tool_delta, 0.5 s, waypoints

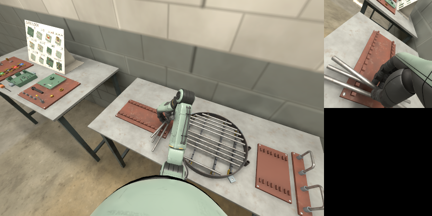R 25 691 503, 11 99 -7, -78 13 61, 6, tips 20 45 148, 30 70 149, 8 69 150, -13 50 69. Head -3 49. Camera 774, 0 75 66, 100 0 0

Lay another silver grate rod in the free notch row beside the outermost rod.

R514425505499505542494t502522491i499489496m499488494r499502498
